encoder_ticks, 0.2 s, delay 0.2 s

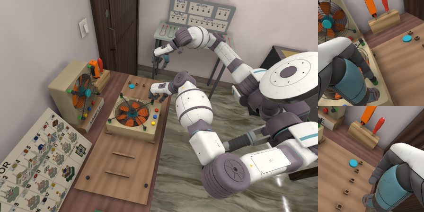R joints 152 88 -93 123 72 -87 53, 617 -489 1018, 0 -1 -100, 94 -35 0, 13, tips 22 34 153, 23 82 154, 9 54 93. L joints 138 15 -89 108 64 -73 81, 670 -238 968, -1 -16 -99, -94 35 -5, 13, tips 21 -34 153, 23 -80 154, 8 -55 93. Torso joints 267. Base. Camera 860 443 1697, -20 -64 -74, -98 17 11
3772,3050,994,3443,2872,1060,2651,13,22,34,153,23,82,154,9,54,93,3618,2215,1036,3275,2782,1218,2975,13,21,-34,153,23,-80,154,8,-55,93,267,0,0,2048

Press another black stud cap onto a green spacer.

3771,3050,997,3444,2873,1058,2651,13,22,34,153,23,81,154,9,54,93,3632,2211,1041,3264,2824,1209,2958,14,22,-34,153,23,-82,155,8,-55,93,267,0,0,2048
